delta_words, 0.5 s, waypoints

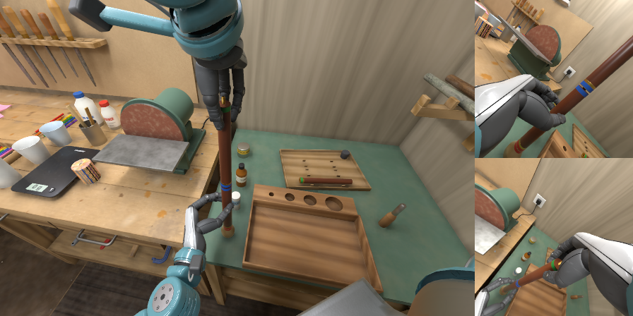R -23 168 272, -2 100 0, 34 1 94, 15, tips 15 31 124, 22 61 125, 4 60 125. L -34 415 269, 74 8 67, 67 0 -74, 19, tips 15 -27 124, 23 -61 126, 5 -62 125. Base. Head -22 44. Camera 599, 0 69 72, 100 0 0

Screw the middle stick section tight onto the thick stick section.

R right 1 tipnear 1 cw 51 close 15t502520493i499487496m500493497 L down 2 tipaway 0 close 15t500460482i496528487m500514494 B500500500
